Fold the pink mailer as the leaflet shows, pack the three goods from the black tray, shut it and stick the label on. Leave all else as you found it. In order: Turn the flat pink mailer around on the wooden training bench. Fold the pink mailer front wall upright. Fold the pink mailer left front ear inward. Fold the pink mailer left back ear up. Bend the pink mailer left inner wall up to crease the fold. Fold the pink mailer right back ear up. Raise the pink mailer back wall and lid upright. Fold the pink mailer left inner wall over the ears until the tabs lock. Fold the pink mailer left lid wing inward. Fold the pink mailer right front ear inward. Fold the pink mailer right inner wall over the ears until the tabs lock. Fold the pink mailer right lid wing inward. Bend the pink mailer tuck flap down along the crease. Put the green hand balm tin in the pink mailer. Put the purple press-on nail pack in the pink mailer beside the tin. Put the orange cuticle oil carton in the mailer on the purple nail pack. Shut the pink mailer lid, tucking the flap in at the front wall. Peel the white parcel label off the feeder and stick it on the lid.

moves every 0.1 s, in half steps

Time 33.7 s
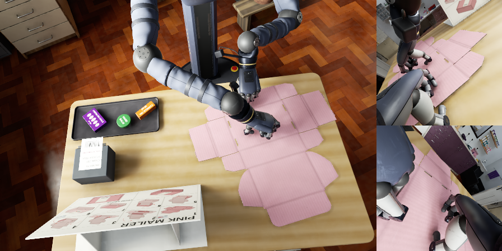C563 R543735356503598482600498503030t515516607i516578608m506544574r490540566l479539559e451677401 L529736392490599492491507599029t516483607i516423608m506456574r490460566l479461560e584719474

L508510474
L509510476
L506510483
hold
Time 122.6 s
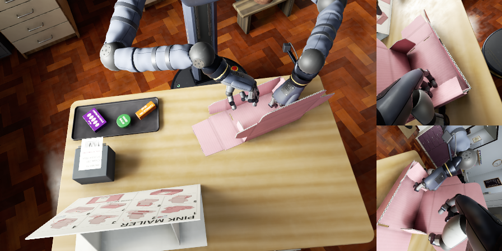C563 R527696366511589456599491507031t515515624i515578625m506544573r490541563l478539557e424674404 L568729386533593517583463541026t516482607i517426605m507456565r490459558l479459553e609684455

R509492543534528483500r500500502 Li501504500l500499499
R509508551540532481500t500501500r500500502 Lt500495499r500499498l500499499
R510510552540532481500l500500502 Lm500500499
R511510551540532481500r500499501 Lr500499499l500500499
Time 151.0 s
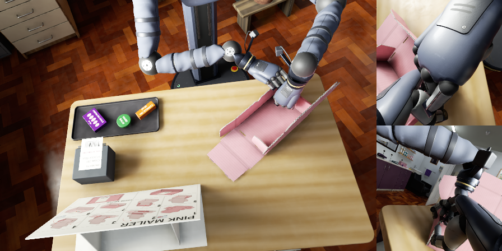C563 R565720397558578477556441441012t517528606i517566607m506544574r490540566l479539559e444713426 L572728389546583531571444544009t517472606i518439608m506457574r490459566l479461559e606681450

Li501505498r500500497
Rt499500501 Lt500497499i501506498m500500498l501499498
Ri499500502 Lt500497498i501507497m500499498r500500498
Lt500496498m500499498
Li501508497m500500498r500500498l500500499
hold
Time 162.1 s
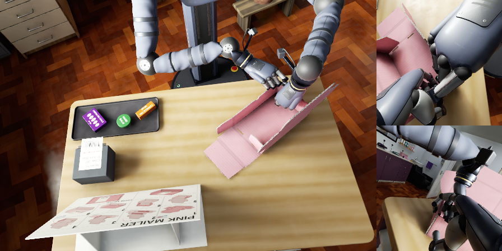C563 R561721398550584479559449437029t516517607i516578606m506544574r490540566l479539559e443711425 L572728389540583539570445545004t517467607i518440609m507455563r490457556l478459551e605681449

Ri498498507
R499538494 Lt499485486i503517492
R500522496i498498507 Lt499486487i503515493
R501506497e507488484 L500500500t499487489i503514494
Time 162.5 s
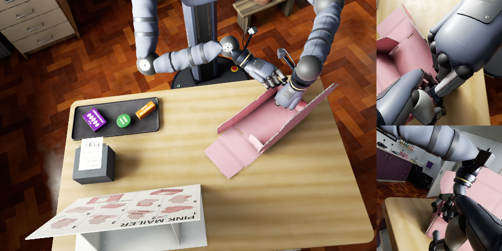C563 R560720399549585479559450437028t516517607i516577610m506544574r490540566l479539559e443711424 L571728389540583539570445545004t517467607i518440609m507455563r490457556l478459551e605681449

R505500497 Lt499488490i503513495
R505500497 Lt499489490i502512495
Ri499501501 Lt498489490i498511495
Ri500501497 Lt500490491i499510496
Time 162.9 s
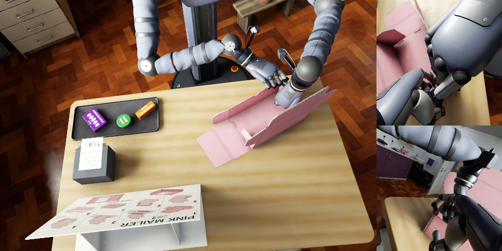C563 R561720398547586481560453436028t516517607i515576613m506544574r490540566l479539559e444709422 L572728389540583539571445544004t515467607i519440609m507455563r490457556l478459551e605681449

R500498500i501501495
Ri501501495 Lt502491492i502511496
hold
Li500510496
R503500501
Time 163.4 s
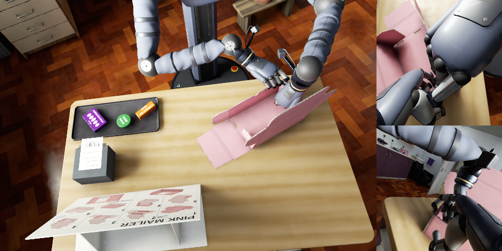C563 R561720398546587481560453435028t516517607i516577607m506544574r490540566l479539559e445709422 L572728389540583539571445544004t516467607i520440609m507455563r490457556l478459551e605681449

R506500503500504500500
R511500503500506500500
R511502503500506500500
R507504500500506500500
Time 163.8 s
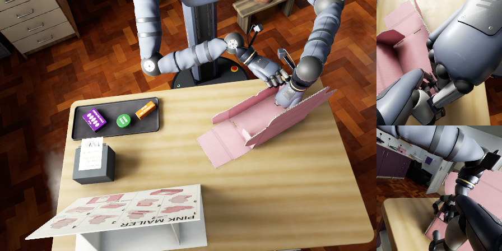C563 R563720399546587479558453433029t516517607i516577607m506544574r490540566l479539559e448710423 L571728389540583540571445544004t515467607i519440608m507455563r490457556l478459551e604681449

R503508501
R500512500
R499516498
R501520497i499500501
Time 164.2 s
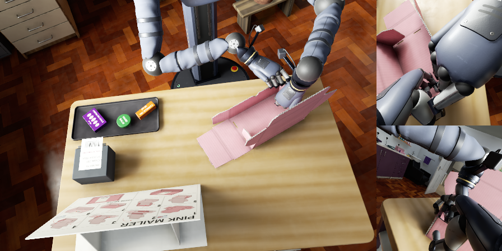C563 R563721399546586478557452433029t516517607i517578606m506544574r490540566l479539559e448711424 L572728389540583540571445544004t515467607i518440609m507455563r490457556l478459551e604681449

R500524496501500502500
R500528496
R500534496i499499503
R499538494i499499504
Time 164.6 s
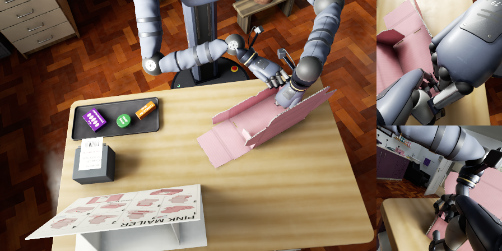C563 R564721398548585477556451434029t516517607i516579604m506544574r490540566l479539559e448712425 L572728389540583540570444544004t514467607i518440609m507455563r490457556l478459551e604681449

R499542494i499499506
R499544494
Ri499498507 Lt504491492
hold
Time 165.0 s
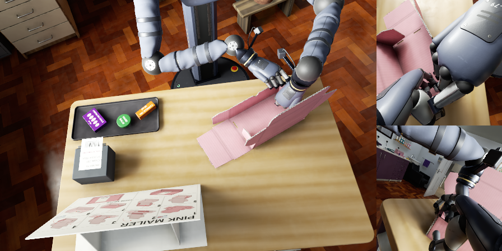C563 R564722398549584476556449434029t516517607i516579604m506544574r490540566l479539559e448713426 L572728389540582540570444544004t514467607i518440609m507455563r490457556l478459551e604681448

Ri499498508
hold
Ri499498508
hold
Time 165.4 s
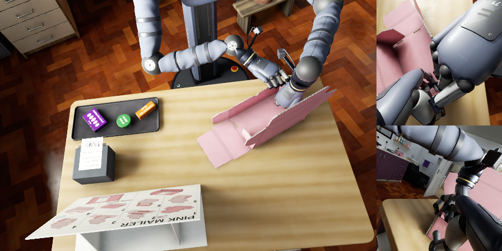C563 R563721398549584476556449435029t516517607i516578606m506544575r490540566l479539559e447713426 L572728389540582540570444544005t515467607i518440609m507455563r490457556l478459551e604681448

hold
R500546493 Lt504491494
Ri498498507 Lt502495497i501505498
Lt500501500i500501500
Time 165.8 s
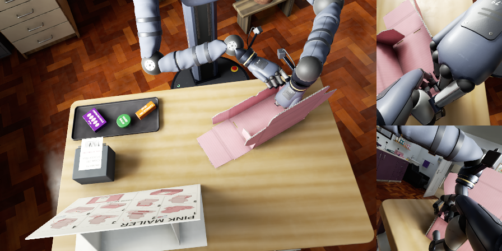C563 R563721398549584476556448435029t516517607i516578606m506544575r490540566l479539559e447713426 L572728389540582540570444544005t515467607i518440609m507455563r490457556l478459551e604681448

Lt500502500i500498500
hold
hold
Ri499496506
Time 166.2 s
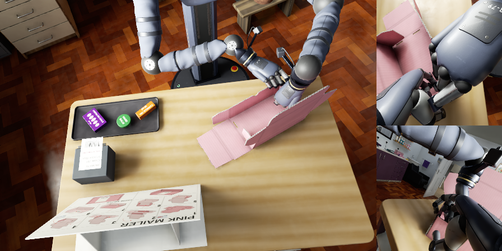C563 R563721399549584476556448435030t516517607i516579608m506544575r490540566l479539559e447713426 L571727390541582540570444544008t514470607i518438609m507455563r490457556l478459551e604680448

Ri499496505
Ri499495505
Lt501500499
hold
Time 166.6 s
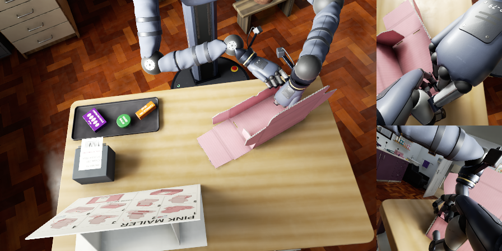C563 R563721398549584475555448435030t516517607i516579608m506544575r490540566l479539559e447713426 L571727390541582540570444544008t515470607i518438609m507455563r490457556l478459551e604681448

Ri500495504
Ri500494504 Lt500500499
hold
Lt500499499
Ri500494503
hold
Ri500493503
L504506491
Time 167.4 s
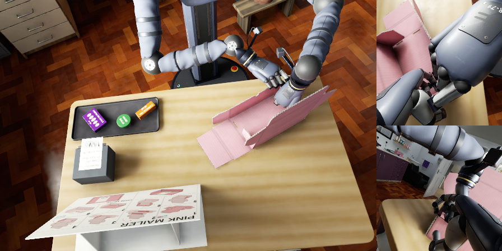C563 R563721398549584476555448435029t516517607i516579607m506544575r490540566l479539559e447713426 L571727390541582540570444544008t515470606i518438609m507455563r490457556l478459551e604681448

L506506490
L506506490
hold
Ri500493503
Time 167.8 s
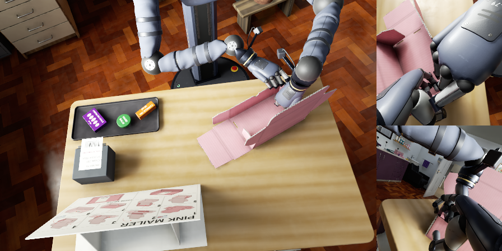C563 R563721398549584476555448435029t516517607i516579607m506544575r490540566l479539559e447713426 L572728389541582540570444544008t515470606i518438609m507455563r490457556l478459551e604680448

Ri500492503 Lt499499500
Lt499501500i500498500
hold
R500544493 Lt499501499
Lt499501499
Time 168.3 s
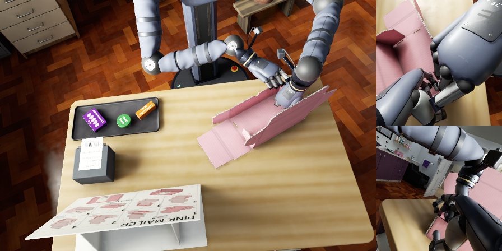C563 R563721398549584476556449435029t516517607i516578607m506544575r490540566l479539559e447713426 L572728389541582540570444544010t515471607i518436609m507455563r490457556l478459551e604680448

hold
R499544494
R498544492
Lt501500501
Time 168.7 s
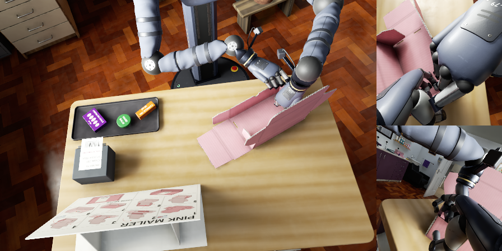C563 R563721398549584476556449435029t516517607i516578607m506544575r490540566l479539559e447713426 L572728389541582540570444544011t514472606i518436609m507455563r490457556l478459551e604680448

hold
hold
Lt501498500i499499499m500501505r500502503l500501503
Lt502498500m500502507r500502506
Li500500499m500502508r500501505l501503504
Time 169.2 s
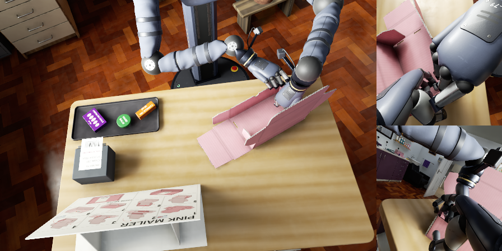C563 R563721398549584476556449435029t516517607i516578607m506544575r490540566l479539559e447713426 L571728389541582540570444544010t516471607i517435609m507457568r490459559l478460554e604680448

Ri500492504 Lm500500505r500501504l501502503
Ri499492504 Lt502499499r500500504l501501503
Lr500501504
Lt502498499r499501505
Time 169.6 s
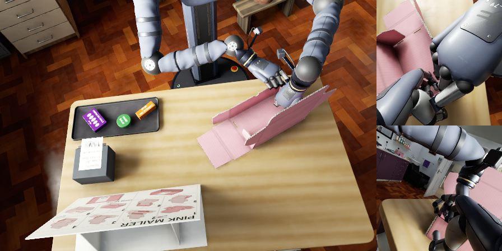C563 R563721398549584476556449435029t516517607i516578607m506544575r490540566l479539559e447713426 L571728389541582540570444544010t517471607i518435608m507457572r490459563l479461557e604680448

Lt501498499
Lr500501504l500500501
R499538494
R499526498 Lr500501502
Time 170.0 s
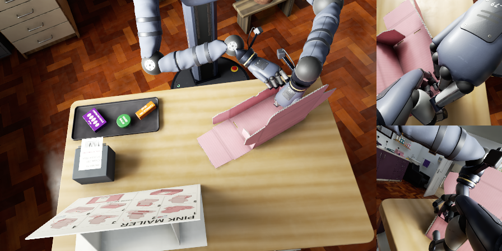C563 R563721398548584476556449434029t516517607i516577608m506544575r490540566l479539559e447712426 L571728389541582539570444544010t517471607i518435608m507457572r490460566l479461558e604680448

R500514500
R500506500e503490489 Lt501497499r500501500
R499498503 Lt500497499
R498492504i500495499
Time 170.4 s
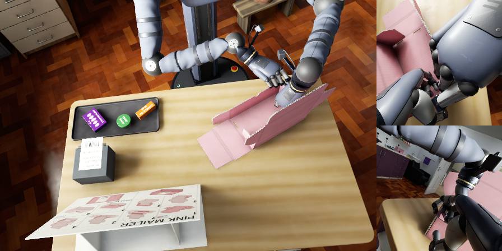C563 R563720399546586478557452433027t516517607i516573611m506544575r490540566l479539559e448711424 L572728388541582540570444544010t518471607i518435608m507457572r490460566l479461558e604680448

R498490504i500496498 Lt499496498r500500499
R498492501i500502497
Ri500505498 Lr500500499
R500500500i500506498 Lr500500499
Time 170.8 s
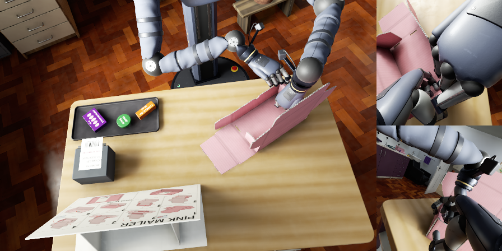C563 R563719399545586479557453433027t516517607i516574608m506544575r490540566l479539559e448710423 L572728388541582540570444544009t517470606i518435608m507457572r490460565l479461558e604680448

Lr500500498
hold
hold
Lt499499500m500500501r500500499
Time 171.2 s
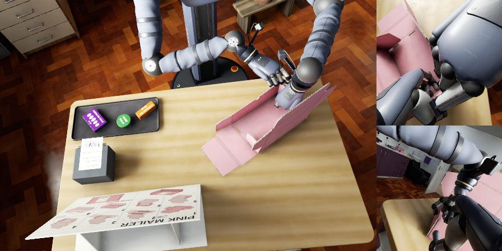C563 R563719399545586479557453433029t516517607i516577607m506544575r490540566l479539559e448710423 L572728388541582540570444544008t517469606i518435608m507457572r490460564l479461558e604680448

R497498499500498500500 Lt499504501i499495500
R483488494502488496500 Lt498511501i498490499m499500502r500500501l500500501
R467476487505482493500 L500500500498500501500t498512500m499500503r500500502
R455472475506488494500 L498498501491500501500t499508500m500500502
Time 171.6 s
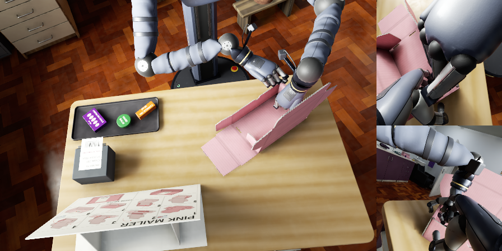C563 R558715397550585484561453437029t516517607i516577607m506544575r490540566l479539559e442707421 L572728388540583539570445545023t515480606i516426608m506457574r490460565l478461559e604680448

R453474467 L498496504484500500500t501503500
R458476464499496503500 L499494505482498501500r500500501
R468482465498490508500 L499494505482498501500t501500500
R479490464496484516500 L498496504482500501500
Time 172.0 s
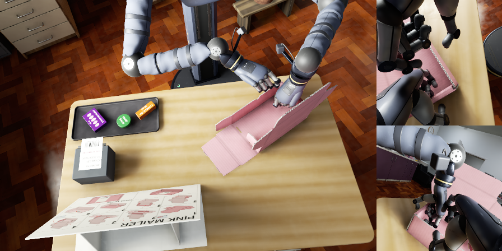C563 R550710389547587487567455441029t516517607i516577607m506544575r490540566l479539559e432699416 L571727389540588527570452552025t517481607i516425607m506457575r490460566l478461559e609682453

R487496466494478522500e486428452 L497490502481498504500
R491496468494476522500 L499468505481488518500
R491496468494476522500 L503444510480480533500
R492496470495476524500 L506432518478476538500
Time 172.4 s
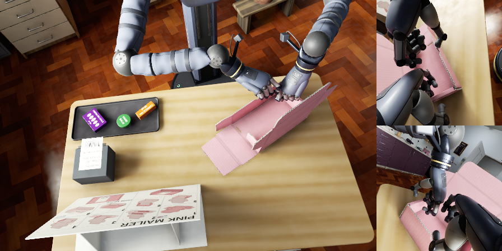C563 R547710382533594489583465456029t516517607i516577607m506544575r490540566l479539559e431684406 L571718389522596516570472566025t517481606i516425607m506457575r490460566l478461559e615683460

R491496468493476525500 L509434520479470535500t500503500i500497500
R491496468492476523500 L524444518486462531500
R491498468494476522500 L540454516495456531500
R493498467494476522500 L547460517498454529500
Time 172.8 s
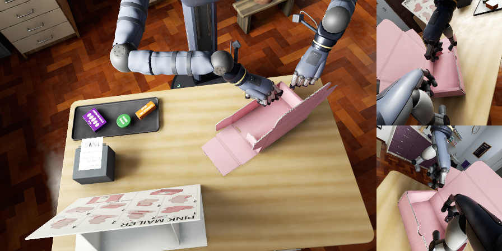C563 R544710375519598489594479473029t516517607i516577607m506544575r490540566l479539559e434672401 L576707393495599509551494586029t517483607i516423607m506457575r490460566l478461559e624684474

R494502469492474523500 L549462517500454528500t499500500
R498520469485470522500 L548468516501456530500e529488557
R501538467480464521500 L545474513502456531500
R503550466479462519500 L544482509502458531500
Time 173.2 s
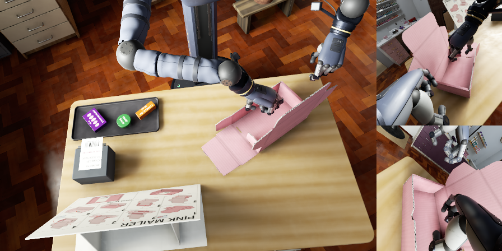C563 R544717366505598479600496503029t516517607i516577607m506544575r490540566l479539559e442668398 L586699396467594503516502599029t516483607i516423607m506457575r490460566l478461559e631682490

R504558470480468517500 L543488507501458534500
R506574483487482510500 L543490507501458534500
R509584495e521534509 L541490506501460534500
R504566500 L535490500499460533500
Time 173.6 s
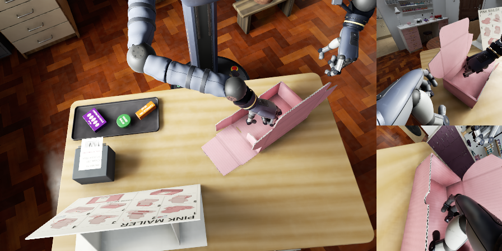C563 R545731364502597474599501511029t516517607i516577607m506544575r490540566l479539559e447673399 L594697397447584491487502599029t516483607i516423607m506457575r490460566l478461559e634681499

R500540500 L529494490496458533500
R500530500 L515500475490458531500
R500530500 L504504463487458529500
R498536501 L498506457485458530500
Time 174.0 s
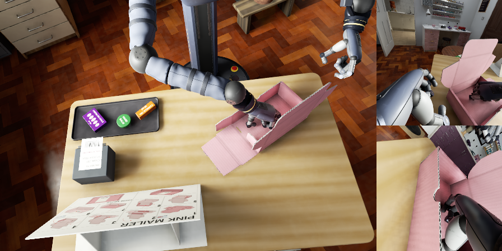C563 R545735364503596473599500510028t516517606i516577606m506544575r490540566l479539559e448676400 L596696390436569466456503590029t516483607i516422607m506457575r490460566l478461559e633684505

R498546501t500499500i499501501 L499508454485456530500
L500512452485456530500
R498546501i500501502 L502510452486460527500
Rt501498501 L504510467493476516500
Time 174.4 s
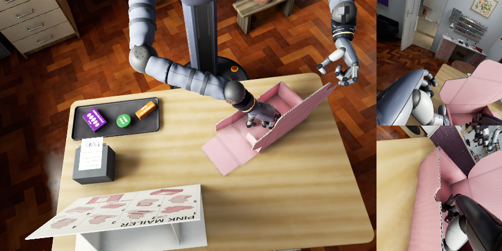C563 R545735364503596473600499510028t515518606i516577606m506544575r490540566l479539559e448677401 L595696381437550440431501573029t516483607i516422607m506457575r490460566l478461559e625697503

R500546500i499501503 L504506484499492505500
L505504493
R497546499t501498501 L505506493
R497548499i499502503
hold
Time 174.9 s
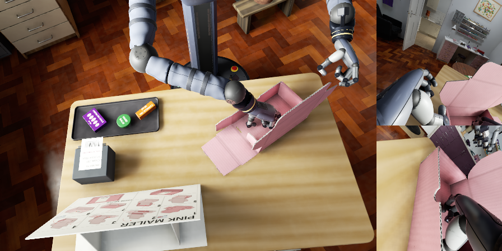C563 R546735364503596473600499510028t515517606i516576606m506544575r490540566l479539559e448677401 L595696381438550439430501572029t516483607i516422607m506457575r490460566l478461559e623699502

Rt502498501 L503506489
Ri499503503
hold
Ri499503504
Ri499504504
Rt502497501
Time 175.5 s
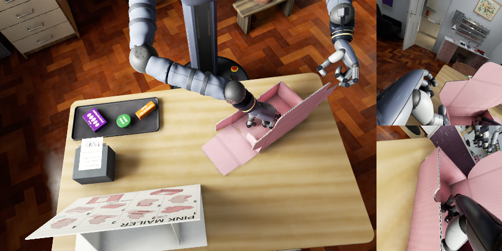C563 R546735364504596473599499510028t516516607i516576607m506544575r490540566l479539559e448677400 L595696381438550439430501572029t516483607i516422607m506457575r490460566l478461559e623700502

L501512481
Ri499505504 L493520467
Ri499506504 L476524459503498501500
L460528459503494501500
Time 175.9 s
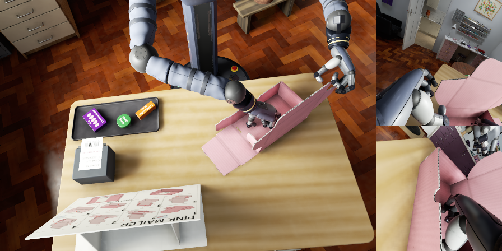C563 R546735364504596473599499510029t516516607i516575607m506544575r490540566l479539559e448677400 L591699375439550439430500571029t516483607i516422607m506457575r490460566l478461559e620702497

Rt503498501i499507504 L451522483501492502500
L447514517501490502500
Ri499508504 L438510529500488500500
L429510513502486499500e446544494
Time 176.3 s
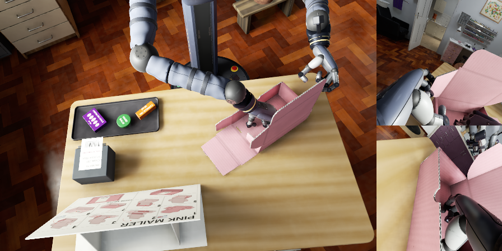C563 R546735364503596473599499510029t516516607i516575607m506544575r490540566l479539559e448677400 L580701380445550433423501564030t516483607i516420608m507457574r490460566l478461559e611711497

L426508488503486501500e438540469
Ri498509504 L430506467501486502500i500503500m499500501e430536451
L444504452501486502500i500503500e431526441
Rt503498501 L463504436501486502500i500504500e438512434
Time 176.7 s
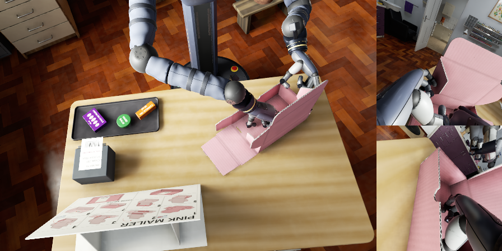C563 R546735364504596473599499510028t516517607i516576607m506544575r490540566l479539559e448677400 L567701373453550427416500555028t516483607i516423607m506457575r490460566l478461559e596719487

Ri499510504 L485506426501486502500e451500436
L504508424502486499500e464492442
L513508444502490499500i500501501
L511506471i500500501
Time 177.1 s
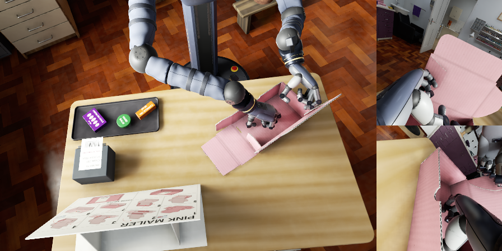C563 R545735364504596473599499510028t516517607i516577607m506544575r490540566l479539559e448677401 L567701361459550424412500547027t516483607i516425607m506457575r490460566l478461559e588718476

Li499499501
Ri498510504 Li499497500
hold
Li499496500
Rt503497502i498511504
Li499496500
Rt503496502 Li499496500
hold
